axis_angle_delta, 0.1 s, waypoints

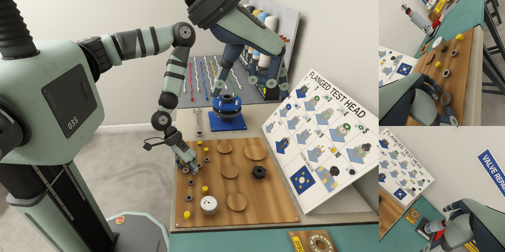R 508 -105 427, -1 0 -100, 100 1 -1, 61, tips 13 -11 103, 13 89 104, 5 37 62, -9 34 56. L 356 105 5, 3 -3 -100, -87 49 -4, 22, tips 13 -15 91, 13 -64 92, 5 -36 62, -8 -34 55. Base. Camera 464 -390 573, -14 79 -59, 99 13 -6

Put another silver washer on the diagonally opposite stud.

right position: 0.0 -0.1 0.0; gripper: 6.0; thumb: 0.0 0.0 0.0; index: 0.0 -0.1 0.1; middle: 0.0 0.0 0.1; ring: 0.0 0.0 0.0
left position: 0.0 0.0 0.0; gripper: 1.4; thumb: 0.1 -0.5 0.0; index: 0.1 0.6 0.0; middle: 0.0 0.0 -0.1; ring: 0.0 0.0 -0.1
base: 0.0 0.0 0.0
